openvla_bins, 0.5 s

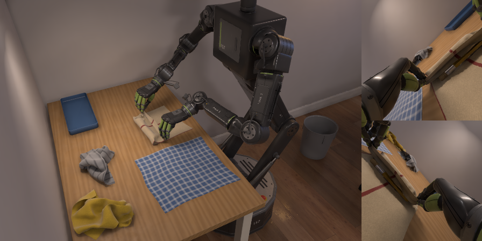R -193 -55 1490, -36 88 33, -55 9 -83, 0, tips 16 43 124, 22 52 126, 6 47 126, -13 47 122, -28 49 109. L -74 62 1329, -34 89 31, 85 15 51, 0, tips 14 -43 124, 21 -52 126, 8 -51 127, -12 -47 122, -28 -49 109. Base. Camera 1672, -4 -80 -60

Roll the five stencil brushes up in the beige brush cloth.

135 130 135 117 118 141 0 128 128 128 128 128 128 128 128 128 128 128 128 128 128 128 134 130 135 115 118 142 0 128 128 128 128 128 128 128 128 128 128 128 128 128 128 128 128 128 128
